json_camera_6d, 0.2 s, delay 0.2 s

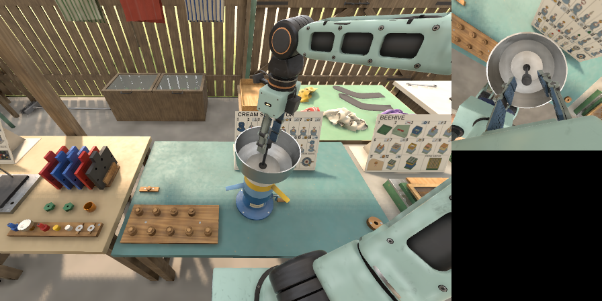R 130 -29 567, 0 69 73, 67 -54 51, 57. Base. Camera 766, 0 -69 -73
{"arm": {"position": [0.130, -0.029, 0.567], "rotation": [-0.744, -0.486, 0.459, 0.669, -0.543, 0.508], "gripper": 0.057}, "base": [0.000, 0.000, 0.000]}

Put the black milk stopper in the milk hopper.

{"arm": {"position": [0.130, -0.030, 0.566], "rotation": [-0.744, -0.486, 0.459, 0.668, -0.543, 0.508], "gripper": 0.070}, "base": [0.000, 0.000, 0.000]}
